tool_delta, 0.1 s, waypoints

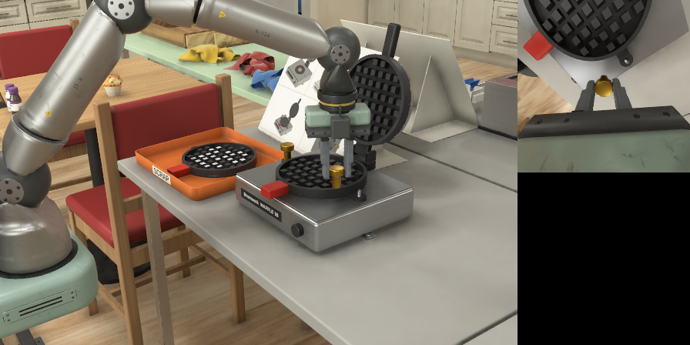R 124 464 1076, 0 100 0, 100 0 4, 28. Camera 607, -2 40 92, 100 4 0

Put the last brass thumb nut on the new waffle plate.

R514530495499500416472
